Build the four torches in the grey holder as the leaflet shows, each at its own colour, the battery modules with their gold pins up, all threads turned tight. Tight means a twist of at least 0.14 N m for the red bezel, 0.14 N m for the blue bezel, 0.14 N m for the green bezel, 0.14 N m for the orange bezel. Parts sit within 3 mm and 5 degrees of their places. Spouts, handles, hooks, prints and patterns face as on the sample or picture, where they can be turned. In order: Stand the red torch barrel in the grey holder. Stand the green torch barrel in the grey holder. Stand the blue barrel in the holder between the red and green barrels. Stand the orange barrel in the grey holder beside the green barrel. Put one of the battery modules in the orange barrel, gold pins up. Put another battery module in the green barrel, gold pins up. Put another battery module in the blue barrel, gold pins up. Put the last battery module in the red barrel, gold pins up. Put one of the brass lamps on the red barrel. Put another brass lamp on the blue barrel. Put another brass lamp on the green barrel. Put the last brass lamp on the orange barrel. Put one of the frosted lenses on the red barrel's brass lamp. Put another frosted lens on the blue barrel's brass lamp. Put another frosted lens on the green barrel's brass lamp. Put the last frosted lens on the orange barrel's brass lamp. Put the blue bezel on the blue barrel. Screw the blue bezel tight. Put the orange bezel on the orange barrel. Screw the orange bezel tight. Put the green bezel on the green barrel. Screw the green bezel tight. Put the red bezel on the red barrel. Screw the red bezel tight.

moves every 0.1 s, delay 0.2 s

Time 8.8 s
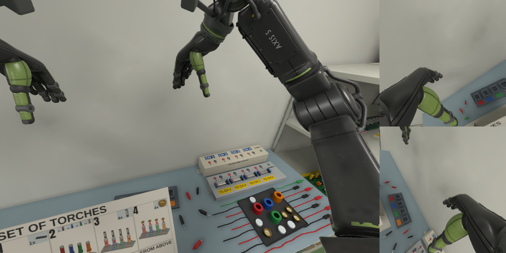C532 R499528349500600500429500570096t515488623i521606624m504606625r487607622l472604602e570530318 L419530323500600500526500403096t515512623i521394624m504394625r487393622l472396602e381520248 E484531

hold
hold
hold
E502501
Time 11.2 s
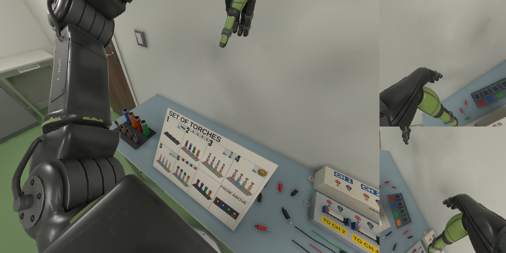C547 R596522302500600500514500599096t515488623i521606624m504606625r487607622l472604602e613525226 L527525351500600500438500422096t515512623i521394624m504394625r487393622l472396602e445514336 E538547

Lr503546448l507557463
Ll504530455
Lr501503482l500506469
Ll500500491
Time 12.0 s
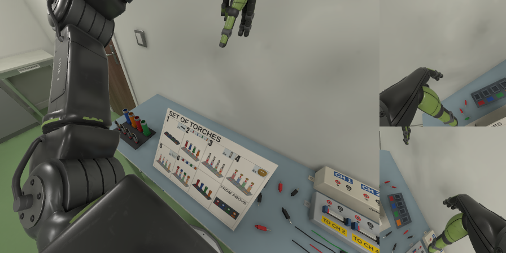C547 R596522302500600500514500599096t515488623i521606624m504606625r487607622l472604602e613525226 L527525351500600500438500422096t515512623i523396625m506395625r490460568l479462562e445514336 E538547

L464531512500505500500t500489500i501511500m500512500
L458536514500506500500t500487500i500512500m500512500
L455538515500507500500t500487500i500511500m500512500
L455539515500507500500t500490500i500505500m500505500
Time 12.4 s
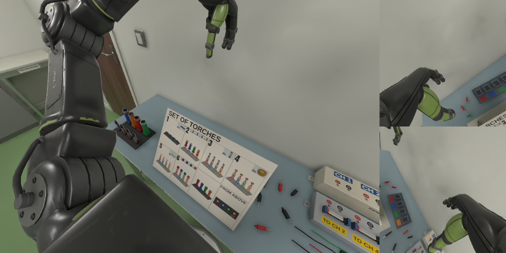C547 R596522302500600500514500599096t515488623i521606624m504606625r487607622l472604602e613525226 L517535355500600500434500425068t515496624i524414626m506411625r490460566l479461560e433524337 E538547

L457538515500506500500t500497500i500503500m500505500
L457539514500506500500t500498500
L457539514500507500500t500496499i500504499m500504499r500500499l500500499
L457538514500507501500t500499500i500501500m500501500r499500500
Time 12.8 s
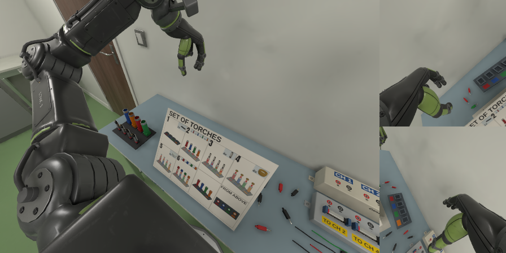C547 R596522302500600500514500599096t515488623i521606624m504606625r487607622l472604602e614525226 L498552362500600500427500432045t515483624i524424626m506422625r490460566l479461560e414540332 E538547

L456538515500506501500r499500500
L456538515500506500500r500500501l501500500
L456538514500507500500
L457538514501507500500e485513477
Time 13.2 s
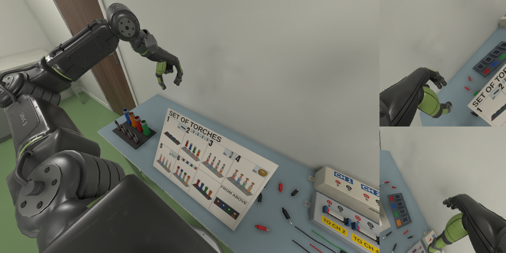C547 R596522302500600500514500599096t515488623i521606624m504606625r487607622l472604602e614525226 L478570369500600500420499440042t515482624i524425625m506425625r490460566l478461559e399551320 E538547

L458539514501506500500e488512480
L457539515500506500500r500500499e492509486
L457538515500507501500
L456539514501507501500
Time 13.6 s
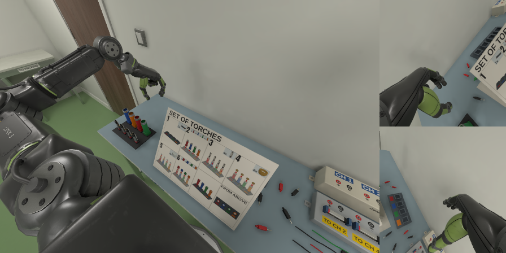C547 R596522302500600500514500599096t515488623i521606624m504606625r487607622l472604602e614525226 L459588376500600500414500448042t515482624i524425626m506424625r490460567l479461559e391556310 E538547

L456538514501507500500
L460537513501507500500
L464537512501506501500
L477531507501504501500
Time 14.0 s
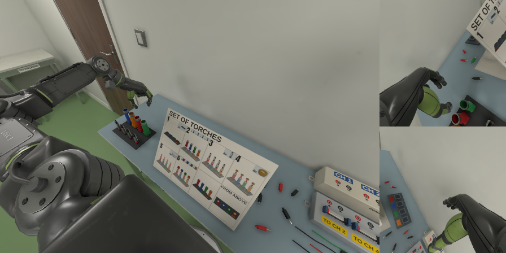C547 R596522302500600500514500599096t515488623i521606624m504606625r487607622l472604602e614525226 L440606384501600499410500457042t515482624i524425626m506424625r490460566l479461559e389558307 E538547

L489523502
L497513500500501501500
hold
hold
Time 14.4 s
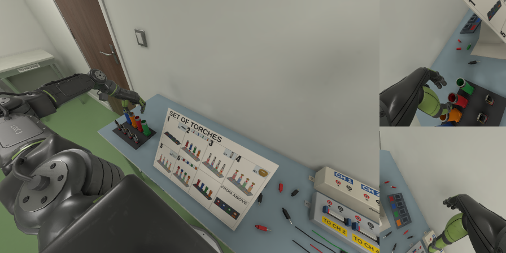C547 R596522302500600500514500599096t515488623i521606624m504606625r487607622l472604602e614525225 L430620388500600500407500463042t515482624i524425626m506424625r490460566l479461559e391557310 E538547

L500498498
hold
hold
L501498498
L501497498
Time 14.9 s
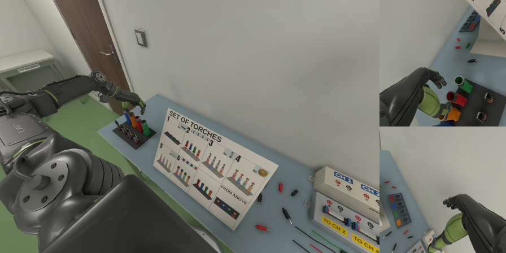C547 R596522302500600500514500599096t515488623i521606624m504606625r487607622l472604602e614525226 L429621388500600500407499463042t515482624i524425626m506424625r490460566l479461559e391557310 E538547

L501497498
hold
L500498498
hold
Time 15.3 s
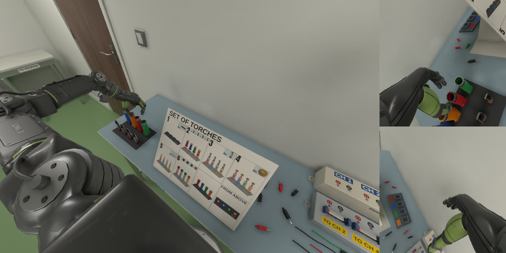C547 R596522302500600500514500599096t515488623i521606624m504606625r487607622l472604602e614525226 L429621388500600500407499463042t515482624i524425626m506424625r490460566l479461559e391557310 E538547

L500500497
L499506495
L498513494
L498519495
L499521497
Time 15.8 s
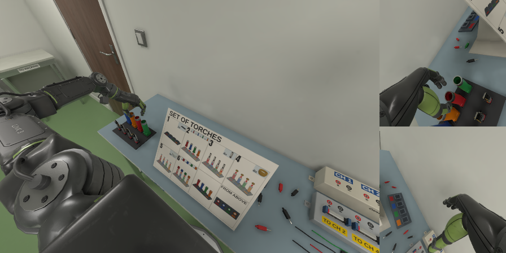C547 R596522302500600500514500599096t515488623i521606624m504606625r487607622l472604602e614525226 L429623387500600500407499463042t515482624i524425626m506424625r490460566l479461559e391557310 E538547

L500516498
L501510499
hold
hold
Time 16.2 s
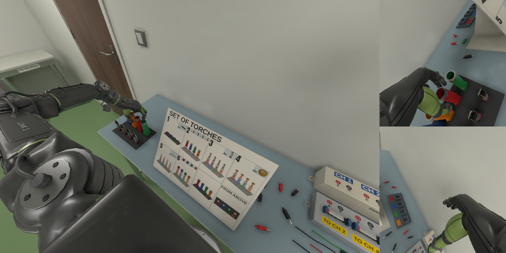C547 R596522302500600500514500599096t515488623i521606624m504606625r487607622l472604602e614525226 L429632386500600499407499463042t515482624i524425626m506424625r490460566l479461559e392557311 E538547

hold
Lt500491500i500509500m500508500
Lt500495499i500503499m500502499
Lt501482496i499509498m500508497r500499498l500500499
Lt500496500i500505500m500505500r500499500l500500501
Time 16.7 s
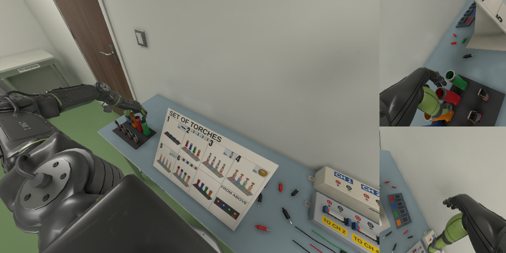C547 R596522302500600500514500599096t515488623i521606624m504606625r487607622l472604602e614525226 L429632386500600500407499463038t515480625i524427626m506426625r490460566l479461559e392557312 E538547

Li500503501m500503501r500500501l500500501
Lt500497500i500499500m500501500r500500501
Lt502479493i499507497m500507497r500500498l500500498
Lt504466485i498515495m500514494r500500497
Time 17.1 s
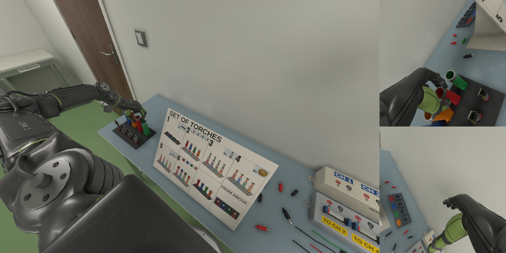C547 R596522302500600500514500599096t515488623i521606624m504606625r487607622l472604602e614525226 L429632386500600500407500463025t515473624i524434625m506432625r490459566l479461560e392557312 E538547

Lt504466484i498516494m499517492r500500497l501500497
Lt503466484i497518494m499520492r500500497l501499497
L500494498t503467485r500500497
L500489498t502469486i498515495r500500497l500500498
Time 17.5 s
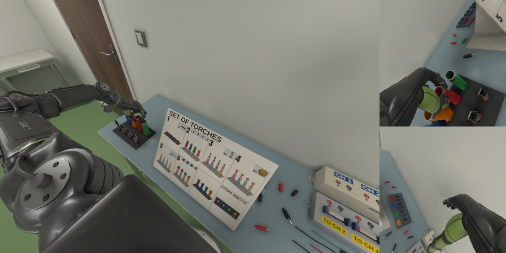C547 R596522302500600500514500599096t515488623i521606624m504606625r487607622l472604602e614525226 L429632386500600500407500463019t516467623i524436624m506431625r490460563l479461557e392557311 E538547

L500484498t502472488i498513496m501518493r500500497l500500498e498504496
L501482499t501475489i499511496m501515494l500500498
L501487499t501478492i498510497m500514495r500499497l500499498
L500495498t500480493i499508498m500513496l500499498
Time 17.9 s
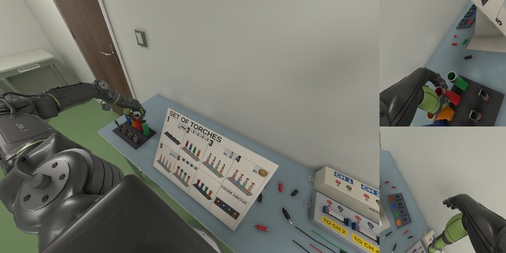C547 R596522302500600500514500599096t515488623i521606624m504606625r487607622l472604602e614525225 L429629386500600500407499463018t516468623i524437624m505431625r490460560l479460554e391558310 E538547

Lt500482494m500513495
Lt500483494i499507498m500512495r499499499l500499499
L501497500t500485495i499505499m500511496l500499499
L507493504501503500500r500499499
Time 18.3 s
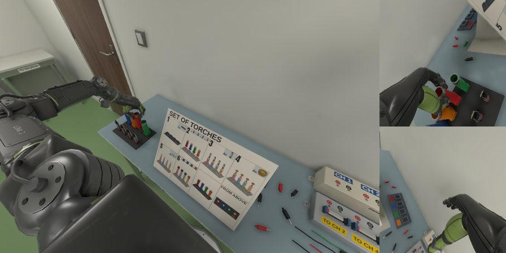C547 R596522302500600500514500599096t515488623i521606624m504606625r487607622l472604602e614525226 L429626386500600500407499463019t516468623i524437625m506431625r490459557l478459552e391559309 E538547

L515488510501506500500r500499499
L530486516501511499500i498505498
L544486517501517499500
R501500499 L553488508501520500500
